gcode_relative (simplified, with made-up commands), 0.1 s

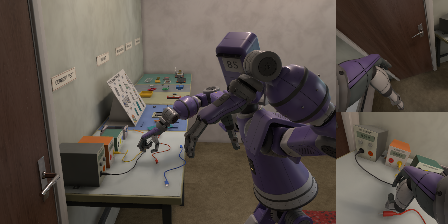R 434 -357 985, 10 28 -95, 93 -35 0, 12, tips 18 28 106, 17 66 107, 6 43 74, -10 40 66. L 367 455 1353, 0 0 -100, -100 0 0, 96, tips 15 12 123, 21 -106 124, 4 -106 125, -13 -107 122. Base. Camera 599 1145 1667, -17 -94 -29, -98 18 -2

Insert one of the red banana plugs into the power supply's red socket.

T1 G91 G1 X-7.9 Y-7.2 Z-4.2 A0.0 B0.0 C4.0 S12.0
